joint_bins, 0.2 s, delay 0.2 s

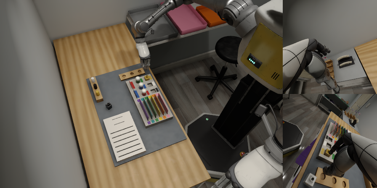R joints -25 72 4 102 112 -62 -82, 333 -553 106, 2 4 -100, 36 93 4, 27, tips 14 20 134, 16 81 136, 7 47 80, -11 44 71. L joints 72 58 -36 117 66 -103 62, 647 222 557, 0 0 -100, -100 0 0, 104, tips 9 10 133, 25 -112 135, 7 -113 135, -11 -113 131. Torso joints 868. Base. Camera 920 199 1156, -34 -46 -82, -81 59 0

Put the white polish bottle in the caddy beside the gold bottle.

128 125 129 120 128 126 123 67 128 128 128 128 128 128 128 128 128 128 128 128 128 128 128 128 128 128 128 255 128 128 128 128 128 128 128 128 128 128 128 128 128 128 128 128
